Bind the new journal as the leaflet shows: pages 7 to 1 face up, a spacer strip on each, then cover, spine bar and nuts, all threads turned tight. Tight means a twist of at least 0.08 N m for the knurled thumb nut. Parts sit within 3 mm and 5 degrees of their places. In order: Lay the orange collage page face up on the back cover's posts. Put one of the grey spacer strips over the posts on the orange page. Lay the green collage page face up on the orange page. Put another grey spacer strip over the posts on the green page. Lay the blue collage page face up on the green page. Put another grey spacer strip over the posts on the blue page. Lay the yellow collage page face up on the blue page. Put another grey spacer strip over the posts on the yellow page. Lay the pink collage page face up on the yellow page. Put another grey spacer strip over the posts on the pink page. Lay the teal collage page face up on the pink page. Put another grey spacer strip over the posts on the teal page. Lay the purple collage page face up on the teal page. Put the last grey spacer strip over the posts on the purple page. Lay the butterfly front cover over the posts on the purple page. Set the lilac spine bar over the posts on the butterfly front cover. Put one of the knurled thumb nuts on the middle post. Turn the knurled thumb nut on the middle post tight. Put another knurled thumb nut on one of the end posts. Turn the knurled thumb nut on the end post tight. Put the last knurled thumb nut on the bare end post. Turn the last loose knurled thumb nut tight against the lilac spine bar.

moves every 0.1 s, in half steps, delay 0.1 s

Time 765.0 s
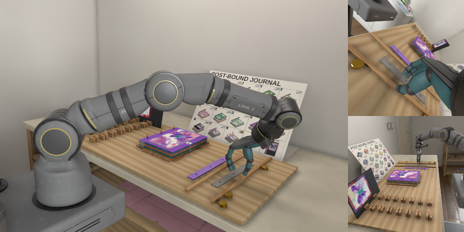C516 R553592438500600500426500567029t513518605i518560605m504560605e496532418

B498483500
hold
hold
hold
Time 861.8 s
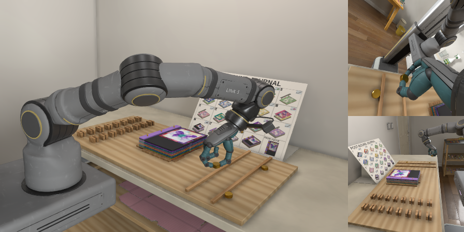C516 R529580422501600500403501475008t515524591i515552592m505538553e486523394

R439474660501528502500
R437476661501530502500e507492552
R437478661501530502500e508496557
R439478660501530502500e508500561
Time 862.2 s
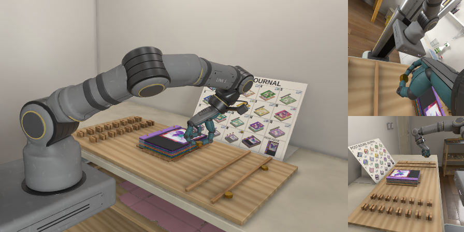C516 R520576447501600500400500490008t515524591i516552592m505538553e487520402

R439476660501530502500
R439476660501530502500
R439476660501530502500
R439478660503528501500
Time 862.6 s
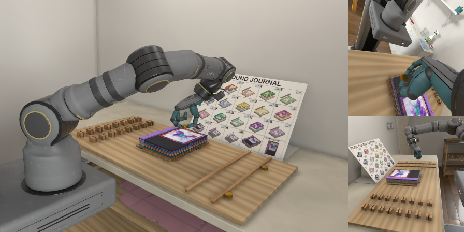C516 R510572473500600499400500506008t515524591i516552592m505538553e488520412

R439478660503530501500
R439478660502530499500
R439478660502530499500
R441478652502528499500i500493496
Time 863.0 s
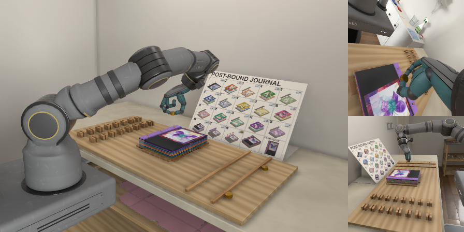C516 R501568498500600499402500522008t515524591i516552592m505538553e487521427

R457484611503520501500
R474492564
hold
hold
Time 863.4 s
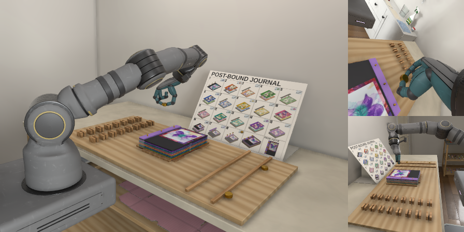C516 R494566514500600500405500531008t515524591i515552592m505538553e483524441

Rt500507497i501492496
hold
R502504499
R502514499e503522501
R502532499e501540502
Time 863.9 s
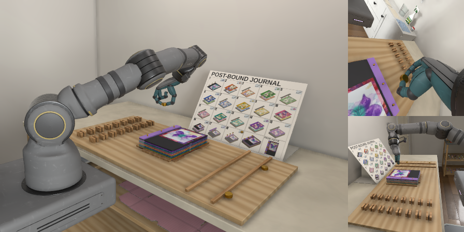C516 R494566515500600500405500532008t515524591i515552592m505538553e483524441

R500552500e501556502
R500566500e502562499
R500570500e502564499
R502568499e502564499
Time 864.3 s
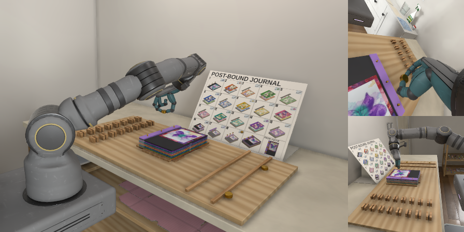C516 R494575515500600500405500532008t515524591i515552592m505538553e483531441

R502564499e500562500
R500554500e498560501
R500536500e497548502
Re498528501
